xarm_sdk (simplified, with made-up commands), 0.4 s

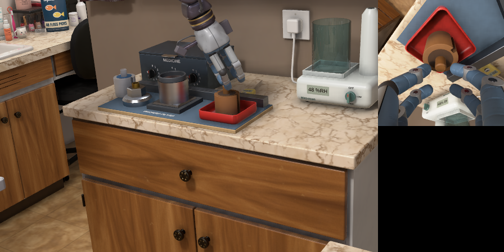R 836 -464 107, 28 -25 -93, 67 74 0, 28, tips 19 -22 147, 18 22 146, -18 21 146, -18 -21 146. Camera -345 -1205 517, 75 56 -35, 57 -82 -8
arm.set_servo_cartesian([835.6, -463.8, 107.1, 179.8, 22.2, 138.1])
arm.set_gripper_position(186)
arm.move_thumb(18.6, -21.8, 146.6)
arm.move_index(18.4, 21.8, 146.3)
arm.move_middle(-18.4, 21.1, 146.4)
arm.move_ring(-18.4, -21.1, 146.1)

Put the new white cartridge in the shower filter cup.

arm.set_servo_cartesian([839.0, -430.5, 142.7, 179.8, 22.1, 137.6])
arm.set_gripper_position(185)
arm.move_thumb(18.6, -21.6, 146.5)
arm.move_index(18.4, 21.6, 146.3)
arm.move_middle(-18.4, 22.0, 146.4)
arm.move_ring(-18.4, -21.0, 145.8)
